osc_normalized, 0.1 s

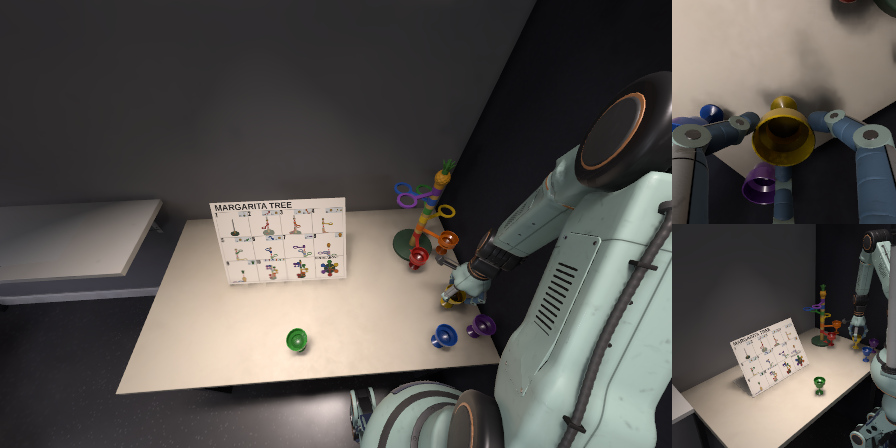R 304 -177 102, 0 0 -100, 36 -93 0, 53, tips 0 -35 147, 30 17 147, -30 17 147. Base. Camera 46 205 802, 62 -4 -79, -6 -100 0

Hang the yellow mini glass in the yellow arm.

[0.067, -0.029, 0.128, 0.000, -0.002, -0.046, 0.46, 0.000, 0.000, 0.000, 0.000, 0.000, 0.000, 0.000, 0.000, 0.000, 0.000, 0.000, 0.000]
